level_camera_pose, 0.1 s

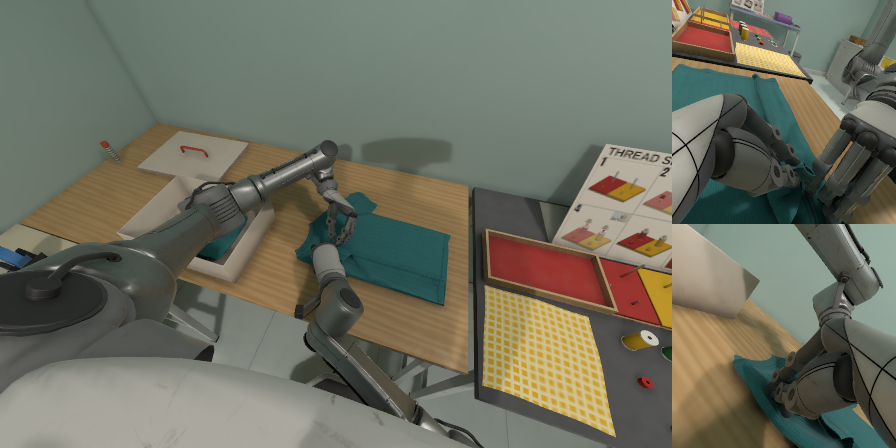R -48 636 367, -11 87 49, -18 -50 85, 0, tips 19 54 132, 27 58 137, 5 41 130, -11 51 132. L -2 608 412, -24 62 -75, -95 0 31, 0, tips 17 -44 136, 26 -58 136, 6 -57 136, -11 -51 131. Base. Head 18 52. Camera 655, 0 79 61, 100 0 0
R488659342489587549482450585000t500500500i500500500m500500500r500500500 L499652353476562425405500531000t500500500i500500500m500500500r500500500 B500500500 E500500

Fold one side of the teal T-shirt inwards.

Rt504534479i491471485m500498499 L500652356476562425405500531000t507453473i493526487m499515492
